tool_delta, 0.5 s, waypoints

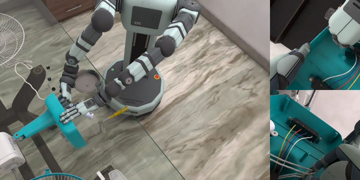R -251 987 466, -66 32 -68, 62 -27 -74, 0, tips 13 32 104, 14 46 105, 5 38 52, -8 37 46. L -147 975 422, -38 87 -30, 75 48 45, 24, tips 47 -87 62, 22 -120 81, 4 -128 86, -15 -122 81. Camera 1133, 9 86 51, 99 -11 0

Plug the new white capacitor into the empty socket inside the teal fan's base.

R501501504500500500500t505524489i505475486m500500500r500500500 L502515517494502498497t500500501i500503504m500501502r501520517
